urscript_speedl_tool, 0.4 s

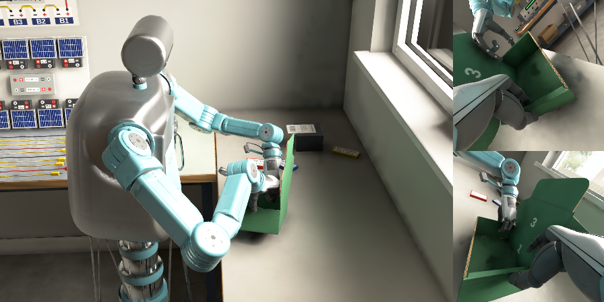R 101 953 1396, 0 98 18, 78 -11 61, 39, tips 20 6 124, 15 77 125, 6 43 74. L 127 1048 1563, 2 99 -10, -3 10 99, 1, tips 13 -31 123, 18 -48 120, 6 -45 63. Base. Camera 1898, -1 48 88, 100 2 0

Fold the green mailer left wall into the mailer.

speedl(in_tool([-0.008, -0.007, 0.000, 0.15, -0.16, -1.19]), a=5) # right
rq_move(175) # right
set_thumb([-0.005, 0.021, 0.002]) # right
set_index([0.000, 0.000, 0.000]) # right
set_middle([0.000, 0.000, 0.000]) # right
speedl(in_tool([0.000, -0.005, 0.001, -0.12, 0.01, 0.01]), a=5) # left
rq_move(255) # left
set_thumb([0.000, 0.000, 0.000]) # left
set_index([0.000, 0.002, -0.003]) # left
set_middle([0.000, 0.000, 0.000]) # left
set_base([0.000, 0.000, 0.000])
